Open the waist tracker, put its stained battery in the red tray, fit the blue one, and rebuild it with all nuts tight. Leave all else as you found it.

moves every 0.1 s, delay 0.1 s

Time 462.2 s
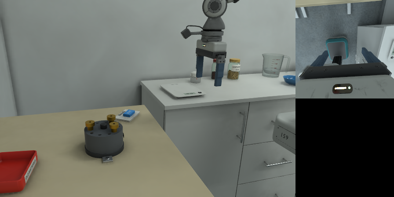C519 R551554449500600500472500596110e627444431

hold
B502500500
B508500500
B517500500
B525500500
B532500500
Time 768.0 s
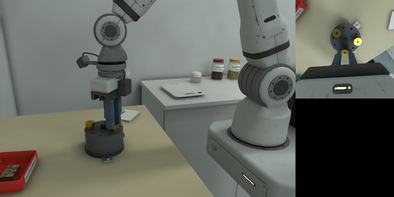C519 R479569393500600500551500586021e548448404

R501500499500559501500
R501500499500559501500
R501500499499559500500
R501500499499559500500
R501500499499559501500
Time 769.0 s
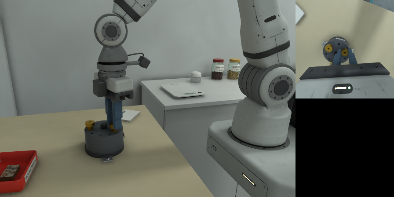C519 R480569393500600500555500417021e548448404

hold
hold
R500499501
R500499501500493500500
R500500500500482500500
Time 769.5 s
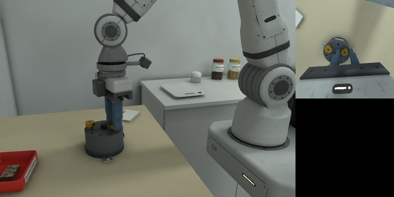C519 R480569393500600500554500416029e548448403

R500500500500468500500
R500500500500453500500
R500500500500445500500
R501500500500443500500
R501500500500442500500
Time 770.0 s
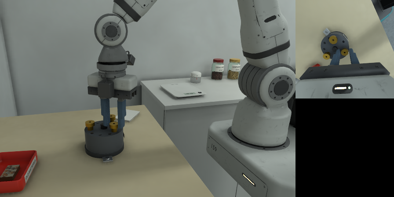C519 R480569393500600500597500477029e548448404

R500499500500442500500
R500500500500442500500
R500500500500442500500
R500500500501442500500
R500500500501442500500
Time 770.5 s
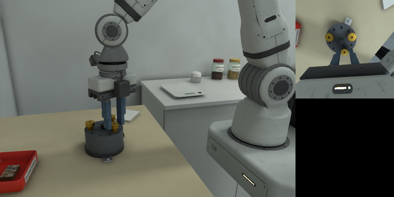C519 R480569393500600500565500576029e548448404

R500500500500442500500
R500500500500443499500
R500499500500443500500
R500500500500442500500
R500500500501442500500
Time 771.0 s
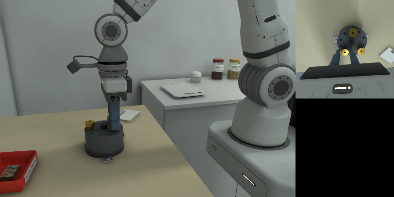C519 R480569392500600500463500593029e548448404

R500500500501442500500
R500500500500449500500
R500499501500460500500
R500499500500475500500
R500500499500489500500
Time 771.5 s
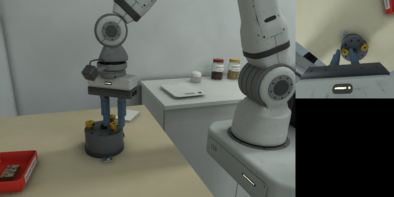C519 R480569393500600500404500528029e548448404

hold
hold
hold
R500500501500500500484
hold
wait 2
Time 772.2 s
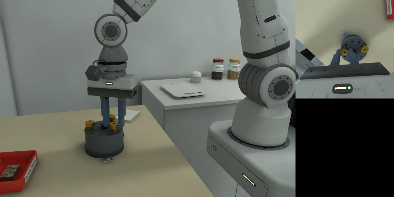C519 R480569393500600500403500523023e548448404

hold
hold
R501499499500507500500
R501499499500519500500
R501499499500533500500
R501500499500547500500
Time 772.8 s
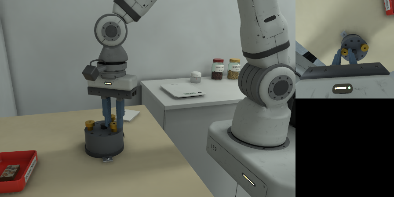C519 R480569393500600500406500535022e548448404

R501500500500556500500
R500499500500559500500
R500499500500559500500
R500500500500559500500
R500500500500559500500
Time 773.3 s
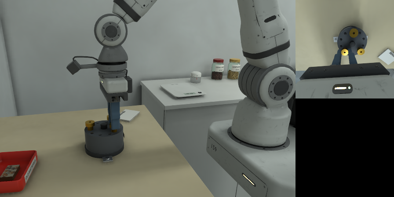C519 R480569393500600500479500598022e548448404

R500499500500558501500
R500499500500558501500
R500500500499559500500
R500500500499552500500
R500499500500539500500
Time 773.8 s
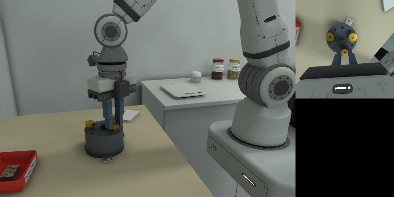C519 R480569392500600500578500563022e548448403

R501499500500529501500
R501499500500526501500
R501499500500526500500
R501499500500527500500
R501499500500527500500
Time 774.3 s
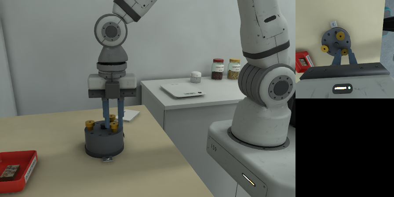C519 R480569392500600500600500507022e548448403

R501499500500526500500
R501499500500526500500
R501499500500526500500
R500500500500499500500
hold
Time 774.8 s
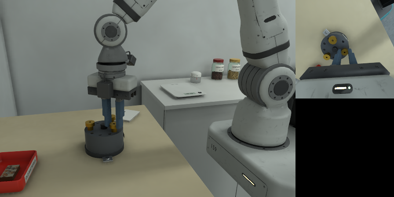C519 R479569392500600500591500459022e548448403

hold
hold
hold
R501500500500507500500
R501500500500514500500
R501500500500511500500
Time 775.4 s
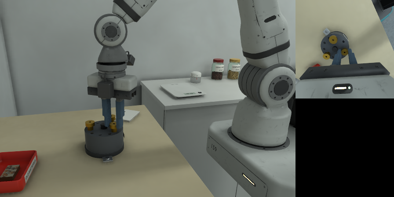C519 R479569392500600500593500464022e548448403

hold
hold
R501500500500501500511
hold
hold
hold
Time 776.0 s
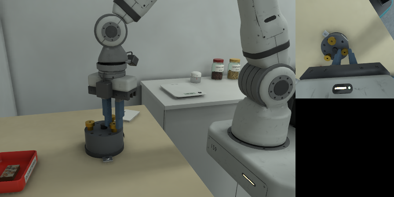C519 R479569392500600500590500456023e548448403

R500497500500501500528
R501488500
R503478501
R507468502
R512464503
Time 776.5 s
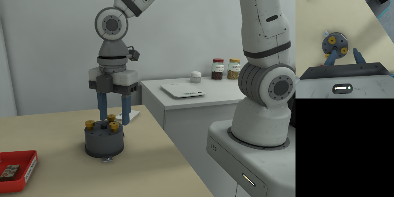C519 R480564392500600500589500455059e552447404

R516465503
R517469503
R515477503
R511485502
R505492501
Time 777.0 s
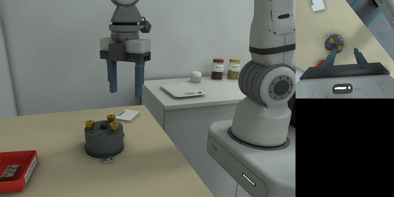C519 R488547394500600500589501455060e569444407

hold
R500500500
hold
hold
hold
